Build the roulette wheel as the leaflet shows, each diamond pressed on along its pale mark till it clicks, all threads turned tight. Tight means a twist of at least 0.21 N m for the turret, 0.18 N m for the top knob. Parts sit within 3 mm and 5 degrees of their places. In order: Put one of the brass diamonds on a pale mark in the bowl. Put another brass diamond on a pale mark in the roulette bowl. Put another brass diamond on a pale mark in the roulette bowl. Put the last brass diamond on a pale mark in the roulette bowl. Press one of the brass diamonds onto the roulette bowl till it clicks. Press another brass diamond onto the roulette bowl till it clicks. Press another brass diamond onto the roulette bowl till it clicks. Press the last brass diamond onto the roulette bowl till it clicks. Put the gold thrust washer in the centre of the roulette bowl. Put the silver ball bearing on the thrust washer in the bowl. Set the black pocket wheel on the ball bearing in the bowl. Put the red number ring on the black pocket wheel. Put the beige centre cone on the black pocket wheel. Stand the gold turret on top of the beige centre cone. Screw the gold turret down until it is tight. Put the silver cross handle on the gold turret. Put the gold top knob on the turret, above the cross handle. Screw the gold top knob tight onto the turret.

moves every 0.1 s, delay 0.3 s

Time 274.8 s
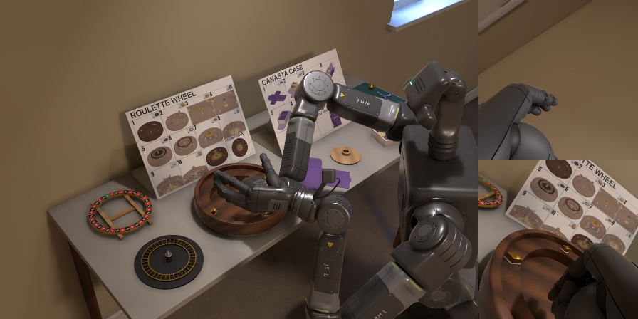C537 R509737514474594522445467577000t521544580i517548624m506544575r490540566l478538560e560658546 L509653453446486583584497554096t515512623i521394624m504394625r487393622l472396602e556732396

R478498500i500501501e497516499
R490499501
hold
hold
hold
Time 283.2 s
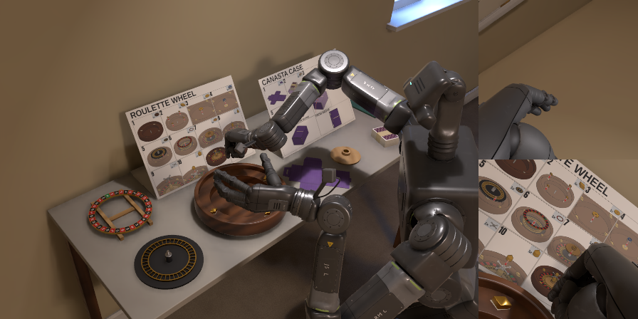C537 R499728565472594519439467572000t521544580i517547624m506544575r490540566l478538560e580662589 L509653453446486583584497554096t515512623i521394624m504394625r487393622l472396602e556732396

hold
R500500499
hold
hold
hold
hold
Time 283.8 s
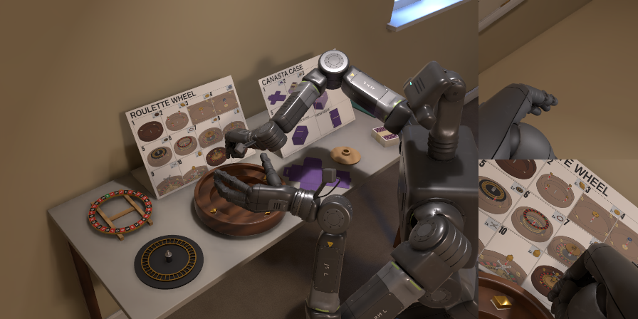C537 R499729565472594520439467572000t521544580i518546624m506544575r490540566l478538560e580662589 L509653453446486583584497554096t515512623i521394624m504394625r487393622l472396602e556732396

Rt500501508i499510503
Rt498493528i497529505
Rt495469542i497546502
Rt495451533i499546497l501501500
Rt497457515i500530495
Rt499473500
Rt499488497
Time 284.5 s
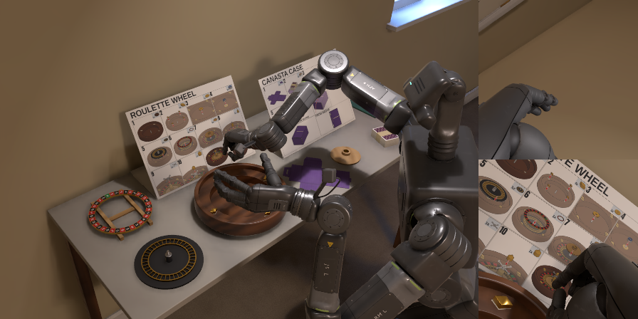C537 R499729565472594520439467572009t519536610i515576629m506544575r490540566l478538560e580662589 L509653453446486583584497554096t515512623i521394624m504394625r487393622l472396602e556732396

hold
R503498501t499504501i500498501
R510496506499500500500t500511501i500492502
R520494513498501501500t500515501i500489502
R532491521497503501500t500511500i500489500
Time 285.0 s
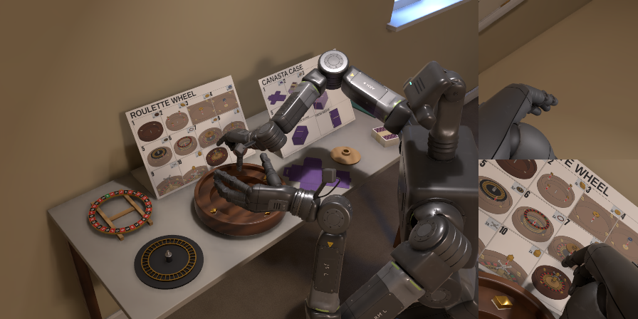C537 R499729565472594520439467572071t515489623i515605624m506544575r490540566l479539560e580662589 L509653453446486583584497554096t515512623i521394624m504394625r487393622l472396602e556732396

R541489527497504501500t500510500e537494527
R546487531497504501500t500511500i500498498
R548486532497504501500t500505500i500495499
R549487532496504500500t500503500i500490500
R548487532496504500500t500502500i500495500e561517529
